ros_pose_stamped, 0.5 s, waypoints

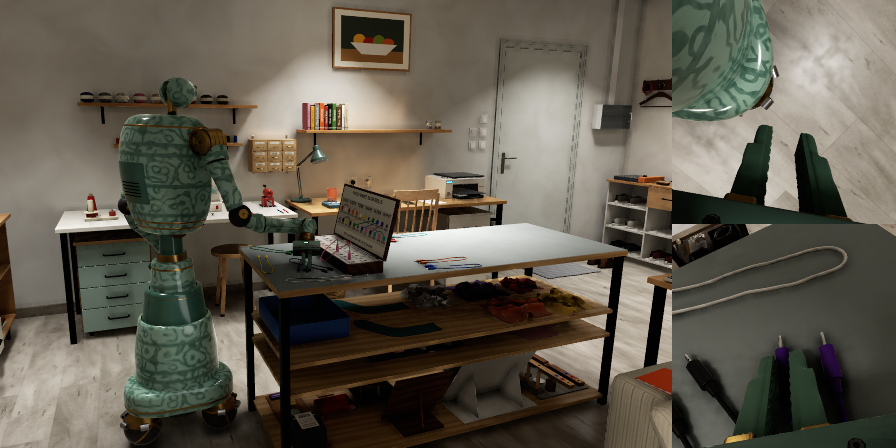R 206 -601 815, -58 -52 -62, -67 74 0, 10. L 106 260 554, -19 0 -98, -1 100 0, 20. Base. Camera -1311 -1936 1404, 77 60 -20, 62 -79 1
right_pose: {position: {x: 0.2058, y: -0.6014, z: 0.8153}, orientation: {x: 0.324, y: -0.841, z: 0.155, w: 0.405}}
right_gripper: {position: 0.0103}
left_pose: {position: {x: 0.1056, y: 0.2599, z: 0.5542}, orientation: {x: 0.003, y: -0.995, z: 0.000, w: 0.096}}
left_gripper: {position: 0.0198}
base: {forward: 0.0000, left: 0.0000, turn_left: 0.000}

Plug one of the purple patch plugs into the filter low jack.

right_pose: {position: {x: 0.1789, y: -0.5758, z: 0.9691}, orientation: {x: 0.400, y: -0.670, z: 0.318, w: 0.539}}
right_gripper: {position: 0.0000}
left_pose: {position: {x: 0.1055, y: 0.2597, z: 0.5544}, orientation: {x: 0.003, y: -0.995, z: 0.000, w: 0.096}}
base: {forward: -0.0001, left: 0.0000, turn_left: 0.000}
